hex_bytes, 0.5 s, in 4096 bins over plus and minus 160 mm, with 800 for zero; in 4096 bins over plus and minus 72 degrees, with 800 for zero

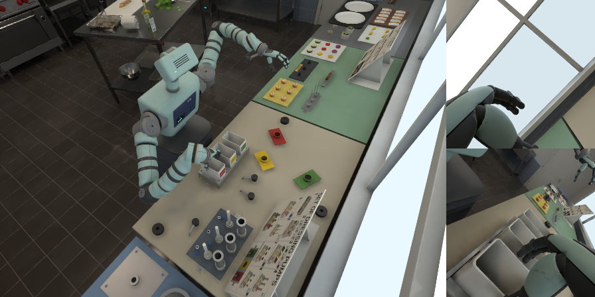R -110 898 664, 1 100 -2, 58 1 82, 64, tips 13 1 105, 20 77 105, 6 77 105. L 242 717 1110, 48 82 -32, -69 57 45, 63, tips 13 -2 105, 20 -77 106, 6 -78 105. Base. Camera 1019, -5 77 64, 100 7 0

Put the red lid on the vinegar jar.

6E14DC4588018139E432A800800800800800800800800800800800800800800800367800800800800800800800800800800800800
